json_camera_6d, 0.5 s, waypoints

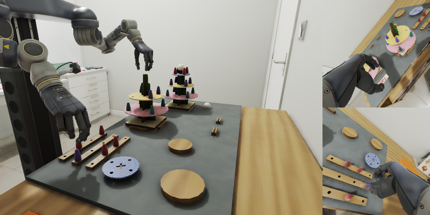R -230 77 534, 1 95 30, 85 15 -50, 23, tips 15 27 125, 24 66 126, 7 66 126, -10 40 66, -21 39 59. L -95 -204 1008, 0 95 30, -74 -20 64, 52, tips 15 -13 125, 23 -80 126, 6 -81 126, -10 -40 66, -21 -39 60. Base. Camera 326, 0 -95 -30
{"right": {"position": [-0.230, 0.077, 0.534], "rotation": [0.524, -0.264, 0.810, 0.851, 0.154, -0.502], "gripper": 0.023, "thumb": [0.015, 0.027, 0.125], "index": [0.024, 0.066, 0.126], "middle": [0.007, 0.066, 0.126], "ring": [-0.010, 0.040, 0.066], "little": [-0.021, 0.039, 0.059]}, "left": {"position": [-0.095, -0.204, 1.008], "rotation": [-0.676, 0.223, -0.703, -0.737, -0.201, 0.645], "gripper": 0.052, "thumb": [0.015, -0.013, 0.125], "index": [0.023, -0.080, 0.126], "middle": [0.006, -0.081, 0.126], "ring": [-0.010, -0.040, 0.066], "little": [-0.021, -0.039, 0.060]}, "base": [0.000, 0.000, 0.000]}

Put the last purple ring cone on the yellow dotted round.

{"right": {"position": [-0.233, 0.098, 0.535], "rotation": [0.540, -0.254, 0.802, 0.842, 0.160, -0.515], "gripper": 0.024, "thumb": [0.015, 0.027, 0.125], "index": [0.024, 0.066, 0.126], "middle": [0.007, 0.066, 0.126], "ring": [-0.010, 0.040, 0.066], "little": [-0.022, 0.039, 0.060]}, "left": {"position": [-0.094, -0.204, 1.008], "rotation": [-0.676, 0.222, -0.703, -0.737, -0.201, 0.645], "gripper": 0.052, "thumb": [0.015, -0.014, 0.125], "index": [0.023, -0.081, 0.126], "middle": [0.006, -0.081, 0.126], "ring": [-0.010, -0.040, 0.067], "little": [-0.021, -0.039, 0.060]}, "base": [0.000, 0.000, 0.000]}
